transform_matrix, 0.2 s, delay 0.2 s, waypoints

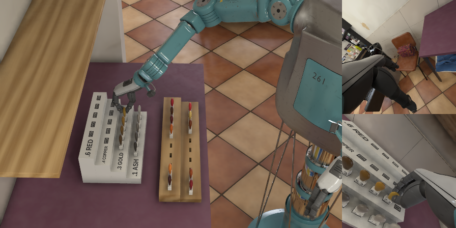R 413 -610 114, 4 -5 -100, 65 -76 6, 4, tips 16 37 124, 25 56 125, 7 56 125. L 373 170 270, 0 0 -100, -100 0 0, 96, tips 15 12 123, 21 -106 124, 4 -106 125. Base. Camera 1169 433 1247, -51 -54 -67, -72 69 0
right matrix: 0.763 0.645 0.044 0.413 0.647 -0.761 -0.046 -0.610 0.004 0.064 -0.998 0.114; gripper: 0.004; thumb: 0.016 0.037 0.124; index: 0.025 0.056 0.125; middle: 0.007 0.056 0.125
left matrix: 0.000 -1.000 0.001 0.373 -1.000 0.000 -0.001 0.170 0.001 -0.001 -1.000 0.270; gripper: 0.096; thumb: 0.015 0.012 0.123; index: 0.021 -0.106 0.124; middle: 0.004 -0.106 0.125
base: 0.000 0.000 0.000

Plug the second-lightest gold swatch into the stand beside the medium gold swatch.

right matrix: 0.762 0.646 0.038 0.409 0.648 -0.761 -0.043 -0.609 0.001 0.058 -0.998 0.102; gripper: 0.000; thumb: 0.018 0.054 0.117; index: 0.022 0.045 0.121; middle: 0.006 0.048 0.121
left matrix: 0.001 -1.000 0.000 0.373 -1.000 -0.001 0.000 0.169 0.000 0.000 -1.000 0.269
